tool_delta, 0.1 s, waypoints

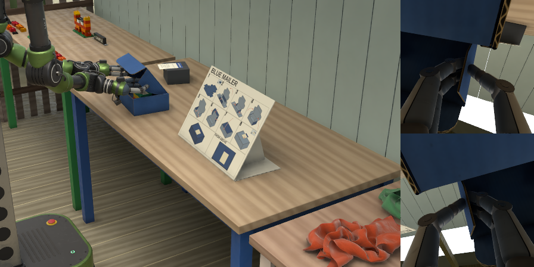R -229 874 2379, 85 11 51, -49 -16 85, 0, tips 0 -9 144, 12 5 146, -12 5 146. L -318 872 2571, 96 12 27, -28 6 96, 0, tips 0 7 145, 12 -8 146, -12 -6 146. Base. Camera 995, 0 42 91, 100 0 0

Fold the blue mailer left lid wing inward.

R509500499498492499501t500520488i500481490m500482490 L508499498501491502500t500478487i500520489m500518490 B500501500
